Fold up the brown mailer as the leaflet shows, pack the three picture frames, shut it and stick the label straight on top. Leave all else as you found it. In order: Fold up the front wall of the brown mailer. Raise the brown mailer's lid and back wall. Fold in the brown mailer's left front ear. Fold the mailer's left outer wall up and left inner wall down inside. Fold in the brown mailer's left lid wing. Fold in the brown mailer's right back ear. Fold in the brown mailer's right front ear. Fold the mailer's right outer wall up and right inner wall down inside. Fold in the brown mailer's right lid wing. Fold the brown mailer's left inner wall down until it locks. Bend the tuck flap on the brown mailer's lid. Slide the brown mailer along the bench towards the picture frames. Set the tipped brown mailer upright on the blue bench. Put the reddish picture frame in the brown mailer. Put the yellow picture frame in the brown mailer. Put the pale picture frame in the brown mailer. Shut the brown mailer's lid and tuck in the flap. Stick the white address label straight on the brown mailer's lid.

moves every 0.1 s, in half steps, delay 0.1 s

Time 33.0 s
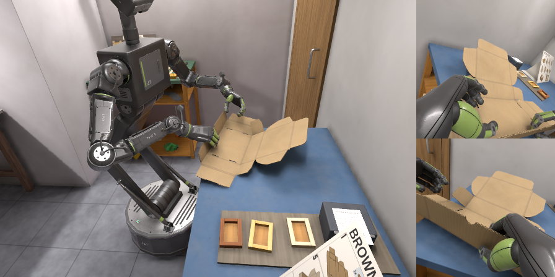C532 R494660497527586542596478482000t517546620i521559624m504557623r488559621l472561609e399627430 L521646540471543414405501533048t515480624i521409626m504425625r487422621l473421609e462635642

R505500496507500512500t503526485i500480491m500495498 L463504518505464496500i500512500
R508504496507498515500i500482491 L469504517505470496500t500500499
R513516495510498524500t503529483i497481491m500494498r500496500l500498500 L483504510504484498500t501484496i500507500m500505499
R516520494514500526500m500495499 Lt502471491i500512498m500508498
R512514496t504530483i500481492m501494498r500495500l500498500 Lt499506501i500502500m500499500
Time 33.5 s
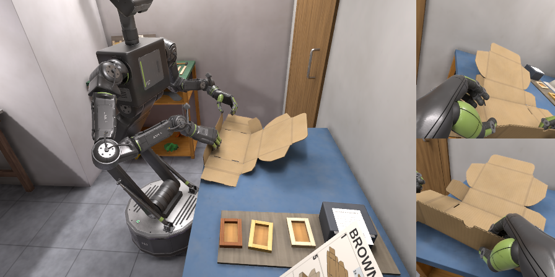C532 R496662496513587548598495482000t515544621i518557623m504556623r488559621l472558609e406623428 L515646544494546412400504509029t516470622i521424625m504428624r487425621l473423609e440641639

R504506498503500507500t505531482 Li500500501
R498500499i503480491m501494497r499498501l500499500
Rt506532481m500493497l500498500 Lm500498501
Ri502479490
hold
